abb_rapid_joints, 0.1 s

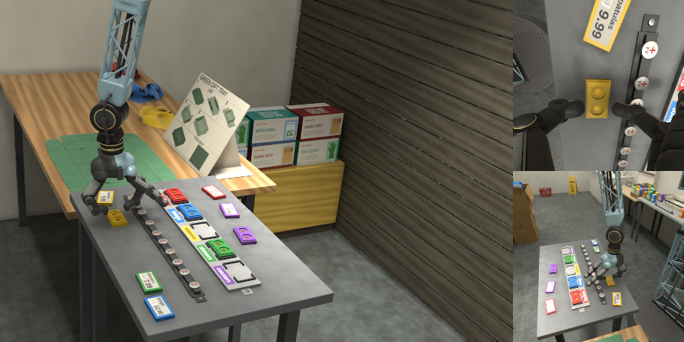R joints 25 71 7 118 26 -14 -34, 516 -146 29, 7 -2 -100, 96 -26 7, 41, tips 0 -33 158, 30 125 157, 0 31 160, -30 125 157. Torso joints 879. Camera -316 -1491 846, 65 65 -39, 73 -68 10
MoveAbsJ [25.1,70.6,7.0,118.2,26.0,-14.0,-33.7], vmax, fine, tool0;
g_MoveTo 40.6;
Set_thumb [0.0,-33.3,157.7];
Set_index [30.3,124.8,156.8];
Set_middle [0.0,30.6,160.1];
Set_ring [-30.3,124.8,156.8];
Set_torso [878.9];

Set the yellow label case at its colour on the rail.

MoveAbsJ [25.1,71.9,7.0,117.2,25.7,-14.3,-33.6], vmax, fine, tool0;
g_MoveTo 40.4;
Set_thumb [0.0,-33.5,157.7];
Set_index [30.3,124.3,156.4];
Set_middle [0.0,30.1,160.0];
Set_ring [-30.3,124.3,156.4];
